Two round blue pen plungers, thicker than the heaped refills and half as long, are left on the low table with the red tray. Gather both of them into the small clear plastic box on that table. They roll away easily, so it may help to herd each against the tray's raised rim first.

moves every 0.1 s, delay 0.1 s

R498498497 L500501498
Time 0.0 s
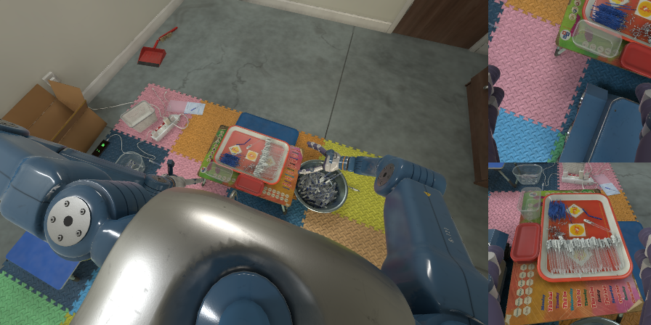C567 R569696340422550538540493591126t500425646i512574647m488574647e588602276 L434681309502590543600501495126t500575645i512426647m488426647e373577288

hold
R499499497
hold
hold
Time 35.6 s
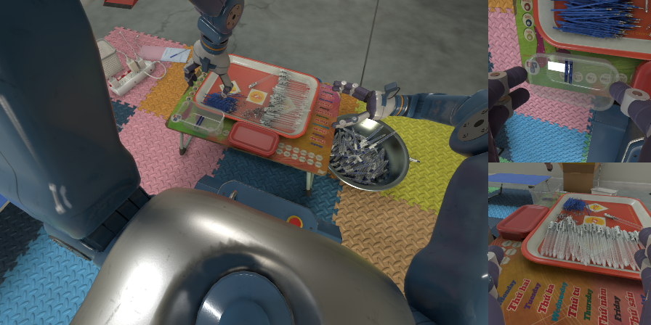C567 R571617350404519519518493598126t500425646i512574647m488574647e594559282 L472604357472596511589530465079t500548646i512452646m488452646e463499289

L517492507t500501500
L509497503
hold
hold
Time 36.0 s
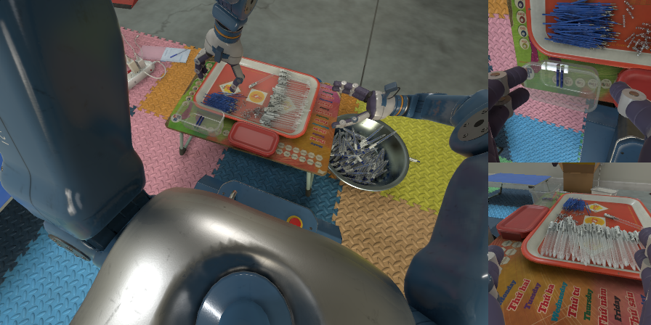C567 R571617350404519519518493598126t500425646i512574647m488574647e594559282 L478600359473596510589529465080t500549646i512452646m488452646e470500288

hold
hold
hold
hold
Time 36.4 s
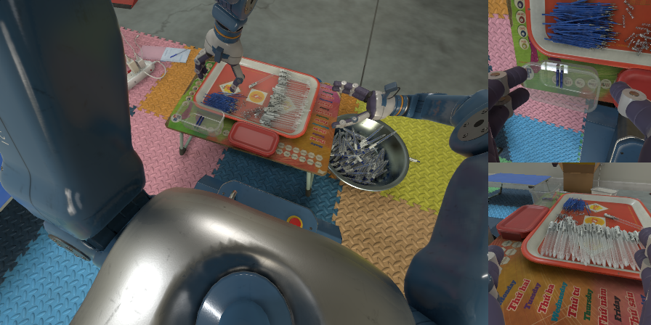C567 R571617350404519519517493598126t500425646i512574647m488574647e594559282 L478601359473596510589529465080t500549646i512452646m488452646e470500288

hold
hold
hold
hold
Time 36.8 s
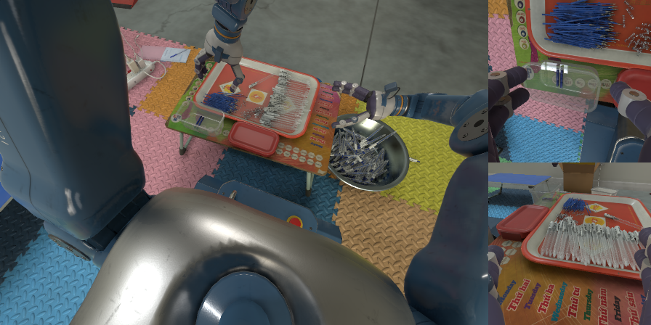C567 R571617350404519519517493598126t500425646i512574647m488574647e594559282 L478601359473596510589529465080t500549646i512452646m488452646e470500288

hold
hold
hold
hold
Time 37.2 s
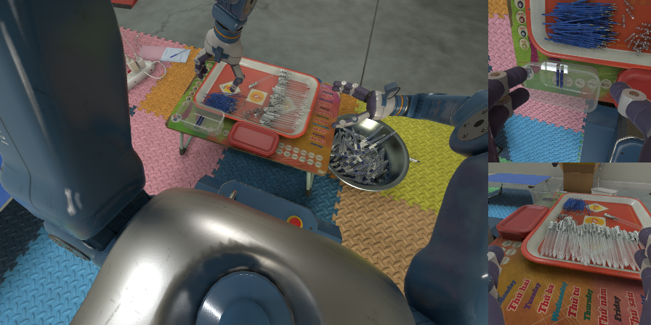C567 R571617350404519519517493598126t500425646i512574647m488574647e594559282 L478601359473596510589529465080t500549646i512452646m488452646e470500288

hold
hold
hold
hold
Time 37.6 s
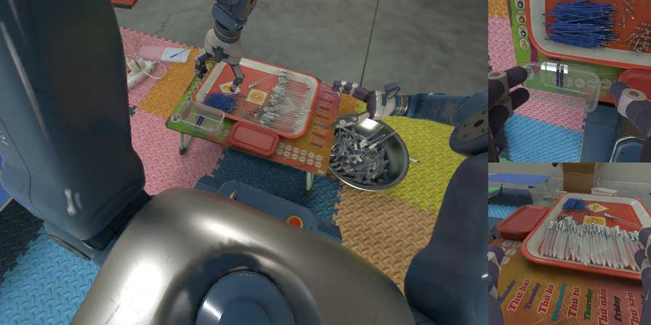C567 R571617350404519519517493598126t500425646i512574647m488574647e594559282 L478601359473596510589529465080t500549646i512452646m488452646e470500288

done
